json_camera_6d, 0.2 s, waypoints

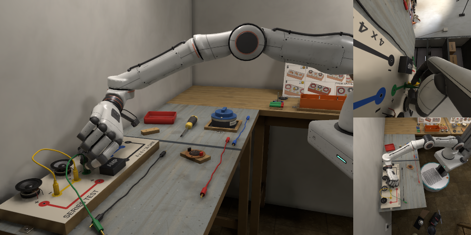R -256 133 886, -62 76 -22, 50 16 -85, 6, tips 23 47 155, 25 85 157, 10 62 94, -14 58 83, -31 57 75. Base. Camera 1232, -2 -96 -29
{"arm": {"position": [-0.256, 0.133, 0.886], "rotation": [0.607, 0.634, 0.480, 0.502, 0.163, -0.849], "gripper": 0.006, "thumb": [0.023, 0.047, 0.155], "index": [0.025, 0.085, 0.157], "middle": [0.010, 0.062, 0.094], "ring": [-0.014, 0.058, 0.083], "little": [-0.031, 0.057, 0.075]}, "base": [0.000, 0.000, 0.000]}

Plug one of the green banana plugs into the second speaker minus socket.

{"arm": {"position": [-0.256, 0.132, 0.885], "rotation": [0.606, 0.634, 0.480, 0.502, 0.163, -0.849], "gripper": 0.004, "thumb": [0.024, 0.049, 0.155], "index": [0.025, 0.085, 0.156], "middle": [0.009, 0.061, 0.103], "ring": [-0.014, 0.057, 0.089], "little": [-0.030, 0.057, 0.080]}, "base": [0.000, 0.000, 0.000]}
